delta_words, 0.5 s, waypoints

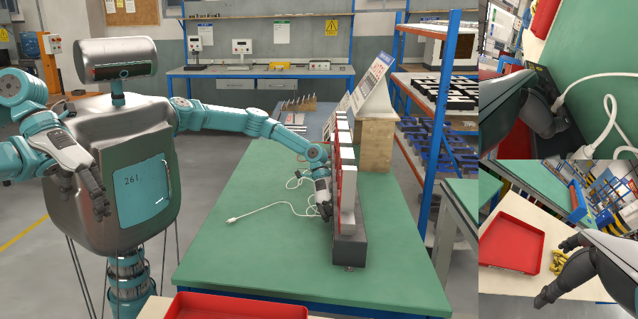R -288 304 615, 0 100 0, 81 0 -58, 96, tips 15 -12 123, 21 106 124, 4 106 125. L 284 645 1137, 34 94 -8, 23 0 97, 7, tips 19 -32 106, 19 -63 107, 6 -45 62. Base. Camera 675, -1 35 94, 100 3 0

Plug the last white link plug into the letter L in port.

R right 0 L left 17 up 12 away 2 cw 5 open 2t499503500i499498500m500502510 B500500500
